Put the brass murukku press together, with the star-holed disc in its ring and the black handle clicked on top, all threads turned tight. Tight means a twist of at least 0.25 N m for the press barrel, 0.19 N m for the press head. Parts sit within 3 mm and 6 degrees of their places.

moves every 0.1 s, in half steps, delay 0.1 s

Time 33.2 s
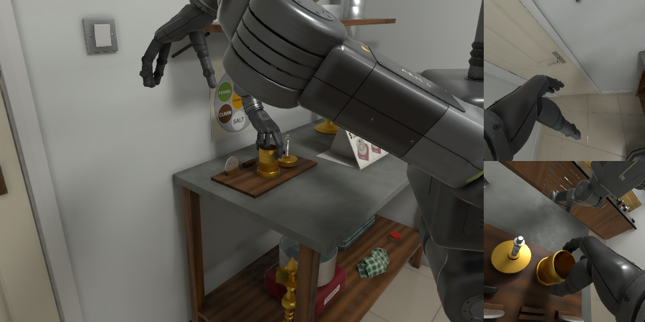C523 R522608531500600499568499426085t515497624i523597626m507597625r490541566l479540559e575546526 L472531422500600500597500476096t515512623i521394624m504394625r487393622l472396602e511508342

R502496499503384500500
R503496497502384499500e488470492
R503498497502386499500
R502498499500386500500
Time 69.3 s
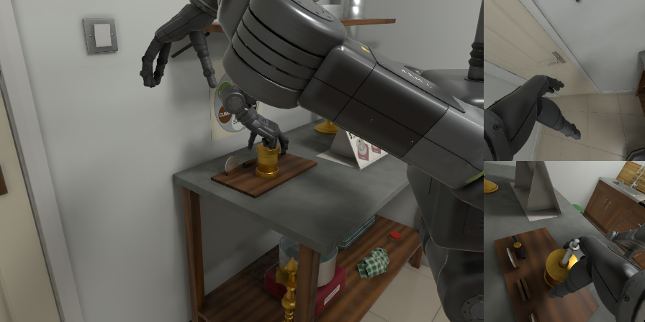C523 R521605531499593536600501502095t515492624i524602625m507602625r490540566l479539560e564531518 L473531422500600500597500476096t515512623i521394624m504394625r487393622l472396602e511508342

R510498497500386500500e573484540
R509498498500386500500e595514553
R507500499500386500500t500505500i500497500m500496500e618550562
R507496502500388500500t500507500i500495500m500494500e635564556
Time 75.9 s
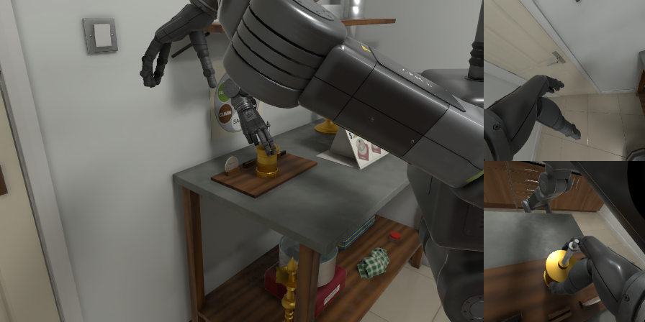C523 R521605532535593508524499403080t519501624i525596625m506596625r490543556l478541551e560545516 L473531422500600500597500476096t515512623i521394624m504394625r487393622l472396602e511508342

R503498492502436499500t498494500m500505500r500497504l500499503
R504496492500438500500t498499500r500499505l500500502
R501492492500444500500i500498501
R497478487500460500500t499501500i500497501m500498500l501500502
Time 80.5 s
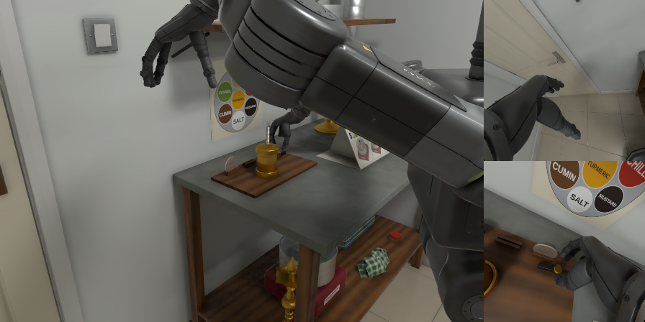C523 R535617570487599489436500577038t515520624i524573625m506574625r490540566l479539560e629548533 L473531422500600500597500476096t515512623i521394624m504394625r487393622l472396602e511508342

hold
hold
R503512500
R504528502500498500500t500503500i500498500m500498500
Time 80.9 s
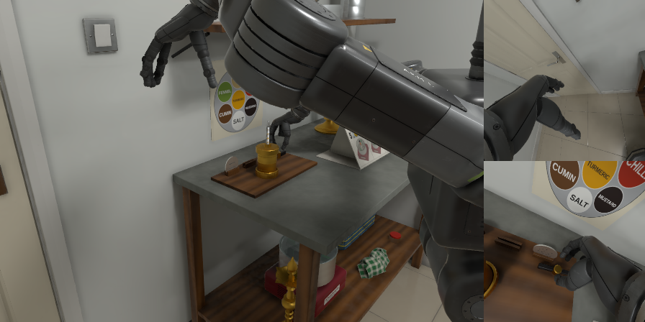C523 R535617570487599489436500577038t515520624i524573625m506574625r490540566l479539560e629548533 L473531422500600500597500476096t515512623i521394624m504394625r487393622l472396602e511508342

R504538502t500505500i500496500m500495500
R503534500t500505500i500496500
R502522499t500504500i500496500m500495500
Rt500501500i500499500m500499500
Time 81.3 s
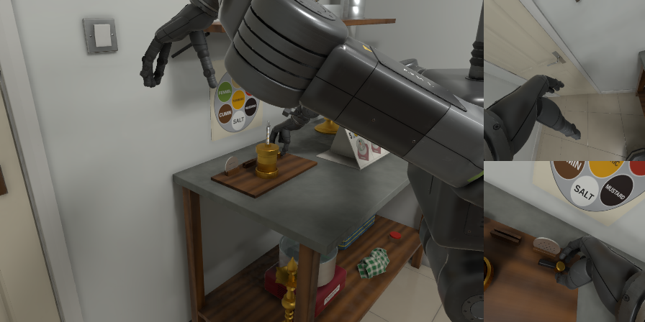C523 R535624571488599489436500577029t515525624i524570625m506569625r490540566l479539560e627547533 L473531422500600500597500476096t515512623i521394624m504394625r487393622l472396602e511508342

Rt500507498i500497499m500497499r500500499l500500499
Rt500504500i500496500m500496500r500500501l501500500
hold
Rt500501501i500497501m500496501r500500501
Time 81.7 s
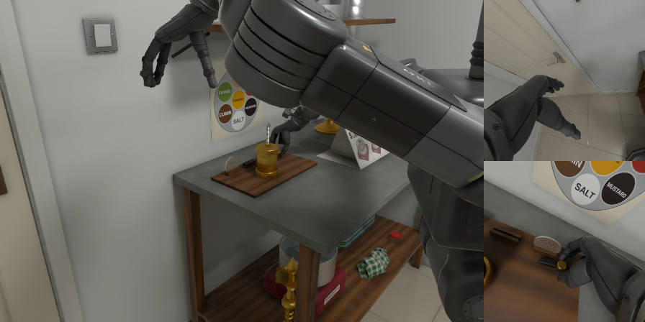C523 R535625571487599489436500577020t515530624i524565625m506565625r490540566l479539559e626547533 L473531422500600500597500476096t515512623i521394624m504394625r487393622l472396602e511508342

Rt500503500i500496500m500496500
Rt500504500i500495500m500495500
Rt500501500i500499500m500499500
Rt500507498i499497499m500497499r500500499l500500499
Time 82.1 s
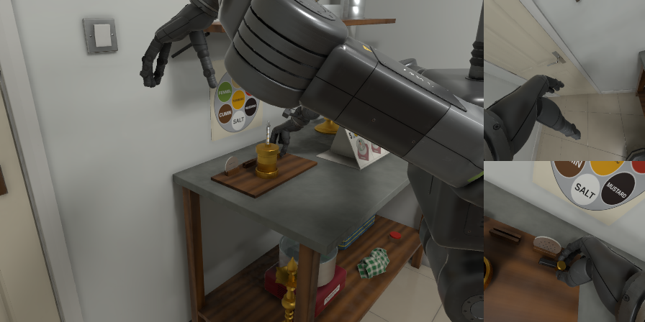C523 R535625571487599489436500577017t515530625i524563626m506562626r490540567l479539560e626547533 L473531422500600500597500476096t515512623i521394624m504394625r487393622l472396602e511508342

Rt501514495i499494497m500495497r500500497l500500497
Rt502518494i499492497m500492496
Rr500500497l501500497
Rt501513496m500494498r500500497l501500497
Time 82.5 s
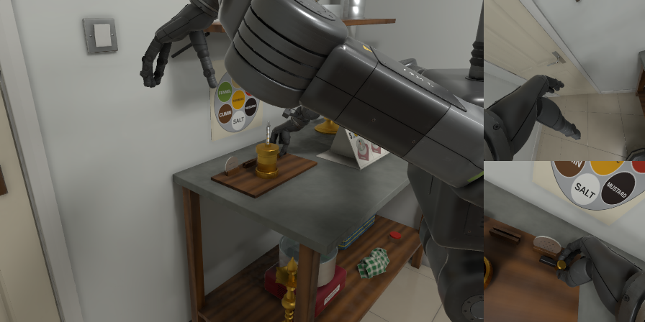C523 R535625571487599489436500577014t516532624i524563625m506561625r490540564l479539557e626547533 L473531422500600500597500476096t515512623i521394624m504394625r487393622l472396602e511508342

Rt500510497i499493498m499496498r500500497
R500496497r500500497l500500498
Rr500500497l500500498
R500484497l500500498
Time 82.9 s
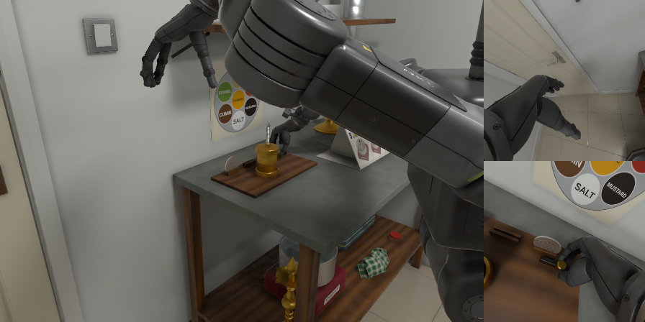C523 R535625571487599489436500577015t515532624i524563625m506561625r491540560l479539554e626547533 L473531422500600500597500476096t515512623i521394624m504394625r487393622l472396602e511508342

R500462497
R498436488m500496499r499501498l500501499
R493416477
R490402464t501513496m500495498l500501499
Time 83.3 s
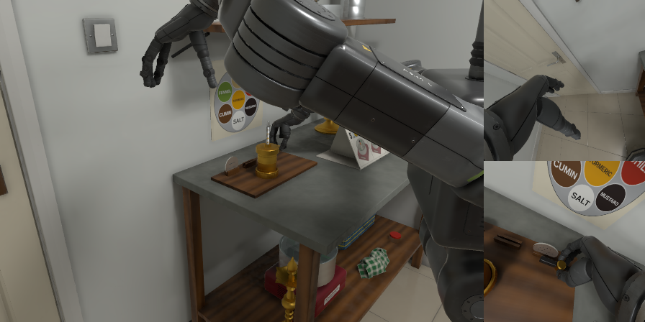C523 R535617570487599489436500577015t515532624i524563625m506561625r490540558l479540552e629548533 L473531422500600500597500476096t515512623i521394624m504394625r487393622l472396602e511508342

R487392454t501514496i498492498m500494498r500501499l500501499
R486388449t501516495i498491497m500493497
R484388448r500502499l500501499
R483388446i499490497
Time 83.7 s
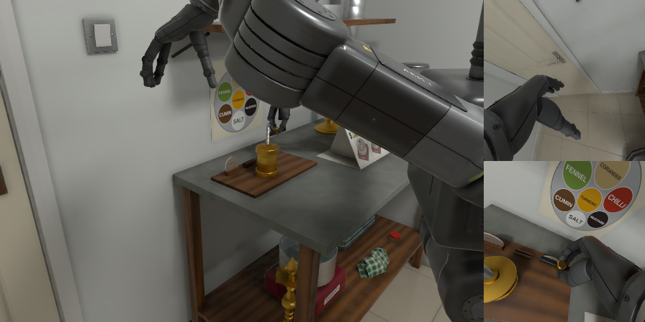C523 R532595561487599489436500577014t515532624i524563625m506560625r490541557l478541551e632548532 L473531422500600500597500476096t515512623i521394624m504394625r487393622l472396602e511508342

R482392442
R477408427
R472434408
R471462404
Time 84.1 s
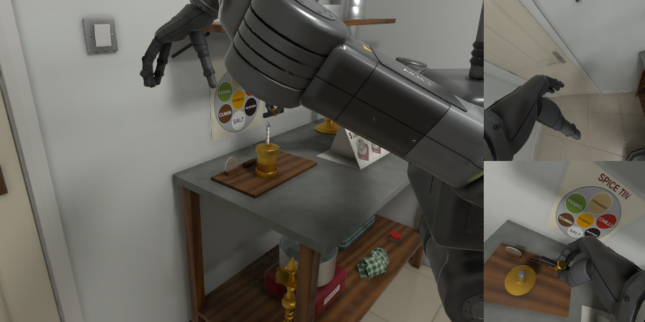C523 R528576549487599489436500577014t515532624i524563625m506560625r490542556l478542551e628545533 L473531422500600500597500476096t515512623i521394624m504394625r487393622l472396602e511508342

R474484411
R482502436
R490512461
R497512481
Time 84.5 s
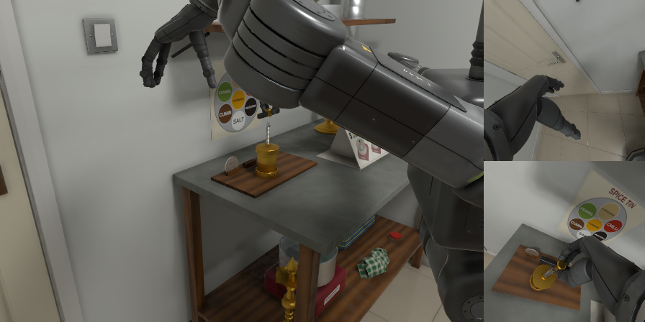C523 R523574533487599489436500577014t515532624i524563625m506560625r490542556l478542551e622542534 L473531422500600500597500476096t515512623i521394624m504394625r487393622l472396602e511508342

R499508490
R500504494
hold
hold
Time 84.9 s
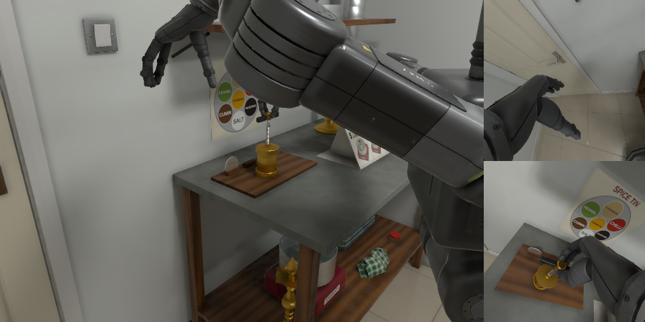C523 R522576532487599489436500577014t515532624i524563625m506560625r490542556l478542551e621542534 L473531422500600500597500476096t515512623i521394624m504394625r487393622l472396602e511508342

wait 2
Rt502522492i498488496m500491496r500501500
R504498499t503524491i498487496
R504502499m499490496
R503506497i497486496
R500508497
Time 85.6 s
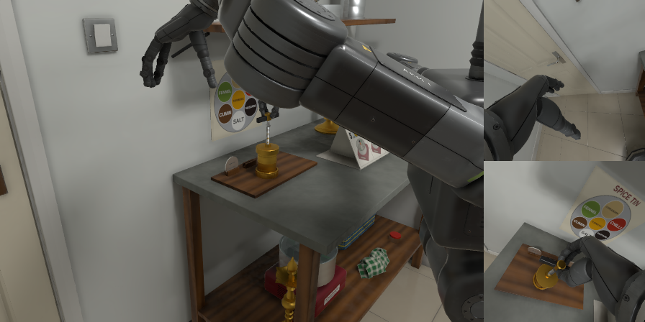C523 R523577532487599489436500577013t516533624i524563625m506560625r490543556l478542551e622542534 L473531422500600500597500476096t515512623i521394624m504394625r487393622l472396602e511508342

R500506497
R502506499
R503508497
R503506497
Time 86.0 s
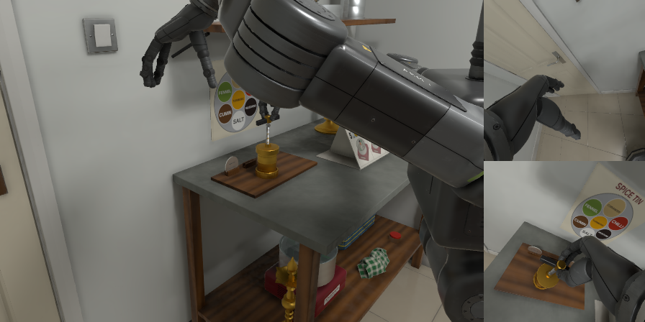C523 R522579532487599489436500577013t516533624i523563626m506559625r490543556l478542551e622543534 L473531422500600500597500476096t515512623i521394624m504394625r487393622l472396602e511508342

hold
R500498497
hold
hold
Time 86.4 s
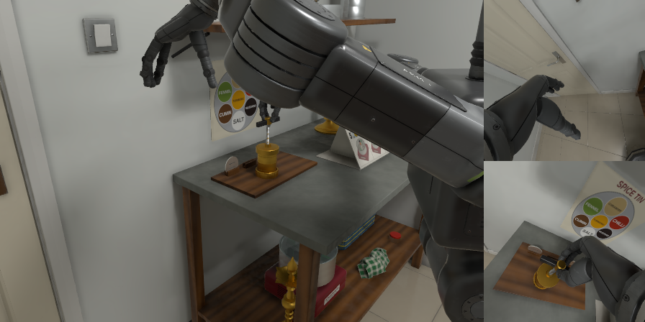C523 R522580532487599489436500577013t516533624i523563626m506559625r490543556l478542551e622543534 L473531422500600500597500476096t515512623i521394624m504394625r487393622l472396602e511508342

Rt503534484i497480492m500486493
R502500496t503537481i497478491m500484492
R502504496t504539480i497477490m499483492
R500508497
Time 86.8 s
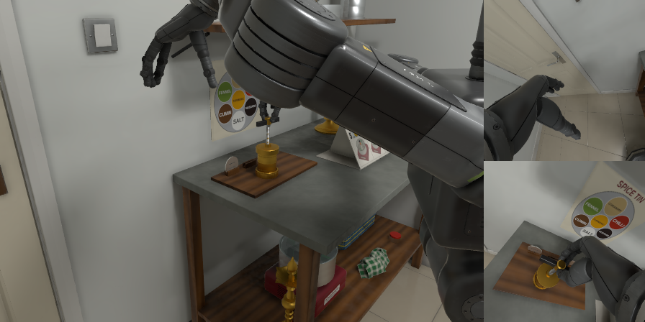C523 R523580532487599489436500577013t516533624i523563626m507560625r490543556l478542551e622543534 L473531422500600500597500476096t515512623i521394624m504394625r487393622l472396602e511508342

R500512497m498482491
R502516499
R502520499
R502524499
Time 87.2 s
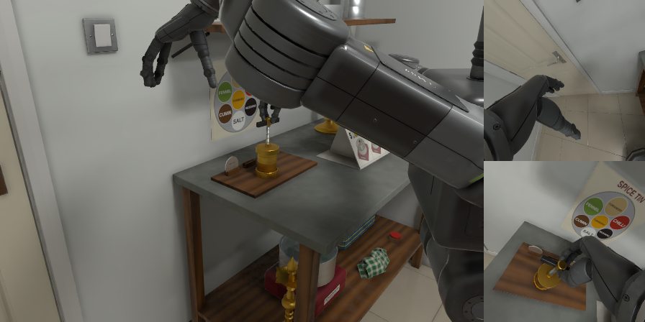C523 R522581532486598490436499577012t514533624i523562625m505559625r490543556l478542551e622543534 L473531422500600500597500476096t515512623i521394624m504394625r487393622l472396602e511508342

hold
hold
hold
R502512499t506535484i498481493m501485493
R502504499t505532486i498483494m501487494
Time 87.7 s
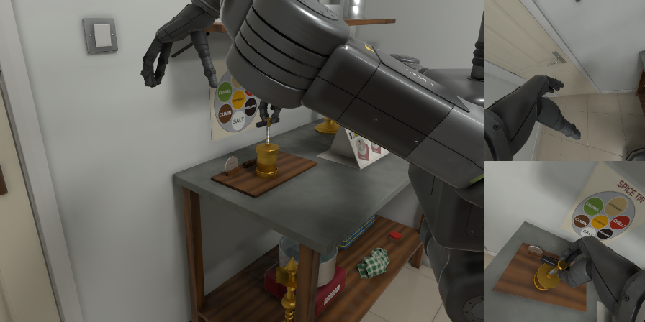C523 R523581532486598490436499577012t514533624i523562625m505558624r490543556l478542551e622543534 L473531422500600500597500476096t515512623i521394624m504394625r487393622l472396602e511508342

R500498497t504529488i498485495m500488494
R499494496t503527489
R500492494t503526490i498486495m499489495
R502490496t504525490
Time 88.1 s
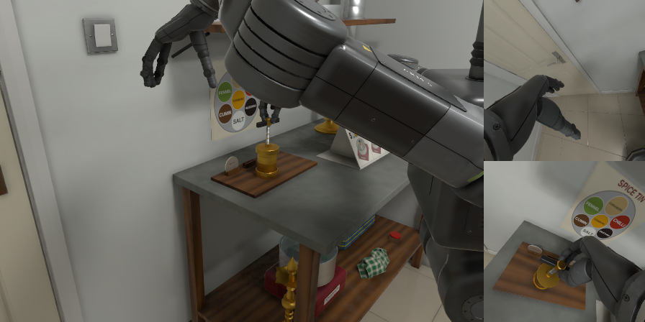C523 R523580532487599489436500577013t514532624i523562625m506559625r490543556l478542551e622543534 L473531422500600500597500476096t515512623i521394624m504394625r487393622l472396602e511508342

Rt504525491i499487496m499490495
Rt503524491
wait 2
R500496497t503518494i498491497m500492497
R500500497t501506498i499497499m500497499
Rt500499500i500501500m500501500
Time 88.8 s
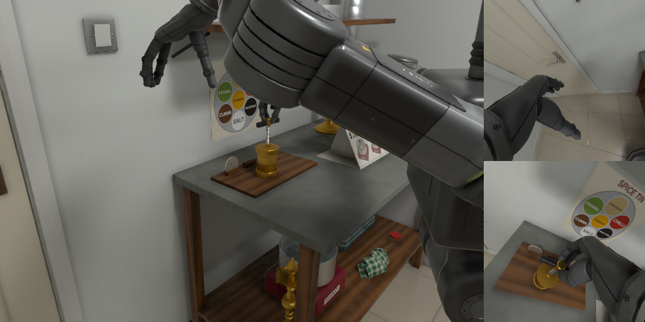C523 R522580532487599489436500577013t514532624i524562626m505559625r490543556l478542551e622543534 L473531422500600500597500476096t515512623i521394624m504394625r487393622l472396602e511508342

R502496496
R502480496i500501500m500501500
R505464496t500499500i500501500m500501500
R518456484t500495500i500504500m500505500
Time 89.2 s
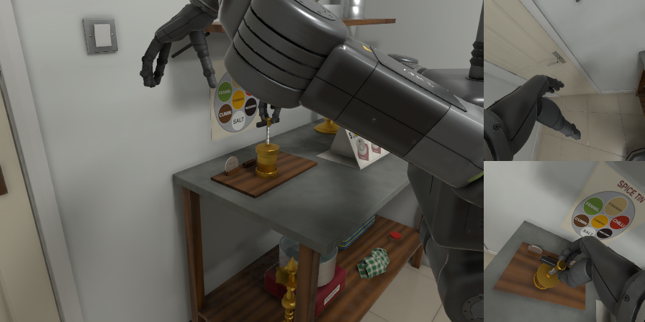C523 R522579532487599489436500577017t514530624i524564626m505561625r490543556l478542551e622543534 L473531422500600500597500476096t515512623i521394624m504394625r487393622l472396602e511508342

R536462472t501490500i500510500m500512500r500500503l500499501
R559472452t501487500i500513500m501515500r500498506l500498505
R573480441r500499504l500499504
R577484437r500498506l501499506
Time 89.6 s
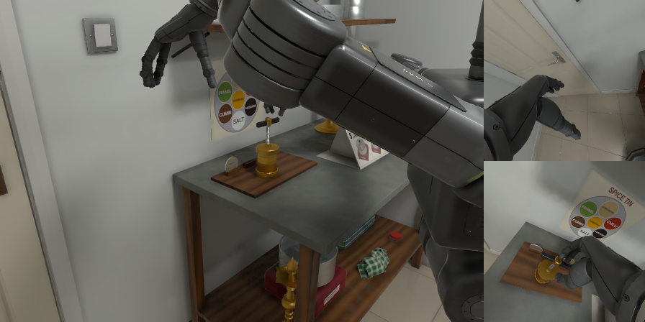C523 R529572527487599489436500577035t514522624i524573626m505572625r490542559l478540552e626543533 L473531422500600500597500476096t515512623i521394624m504394625r487393622l472396602e511508342

R574488439
R559490452r500498503l501499504
R543492464r500500502l500500502e519518494 Le500500500
R522494479
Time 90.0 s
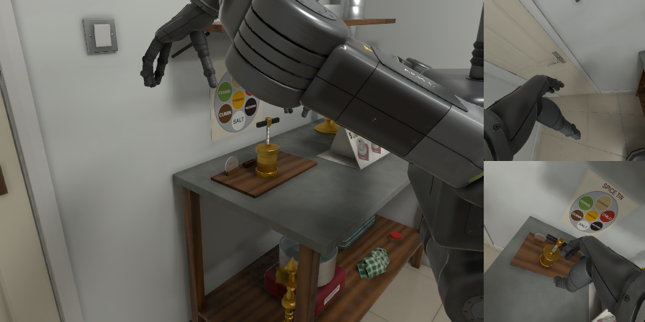C523 R543570515487599490436499577046t514516624i524578626m506577625r490540565l479539558e634547531 L473531422500600500597500476096t515512623i521394624m504394625r487393622l472396602e511508342

R508498491r500500501
hold
hold
hold
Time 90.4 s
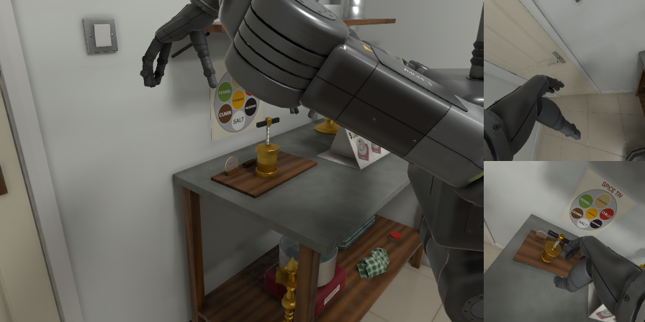C523 R546569513487599489436500577046t514516624i524578626m506577625r490540566l478539559e635549531 L473531422500600500597500476096t515512623i521394624m504394625r487393622l472396602e511508342

hold
hold
hold
hold
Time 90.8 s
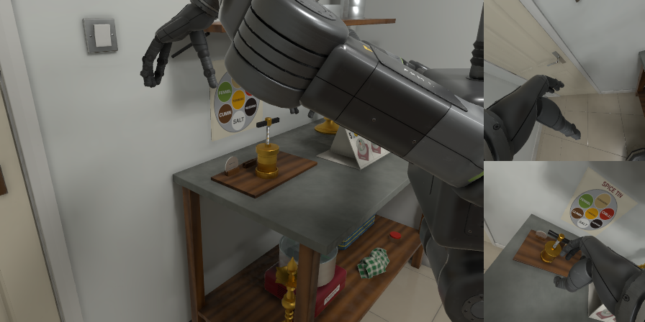C523 R546569513487599489436500577046t514516624i524578626m506577625r490540566l478539559e635549531 L473531422500600500597500476096t515512623i521394624m504394625r487393622l472396602e511508342

hold
hold
hold
hold
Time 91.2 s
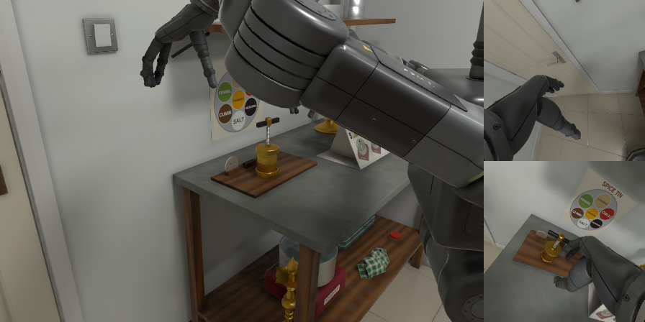C523 R546569513487599489436500577046t514516624i524578626m506577625r490540566l478539559e635549531 L473531422500600500597500476096t515512623i521394624m504394625r487393622l472396602e511508342

done
